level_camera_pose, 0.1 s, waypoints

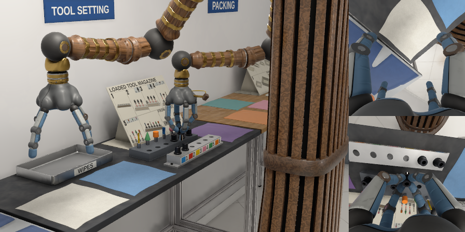R 26 533 1938, -1 100 0, -95 -1 -32, 17, tips 0 -18 178, 18 0 178, 0 18 178, -18 0 179. L -333 417 1358, 0 100 0, 55 0 84, 195, tips 0 110 179, 110 0 179, 0 -110 179, -110 0 179. Base. Camera 648, 0 24 97, 100 0 0
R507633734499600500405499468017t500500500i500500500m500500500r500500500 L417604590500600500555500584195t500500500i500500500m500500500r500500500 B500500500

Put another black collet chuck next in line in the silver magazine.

R513633731500600500405500468002t500523485i464501474m498465474r537498473 L417604589500600500555500584195
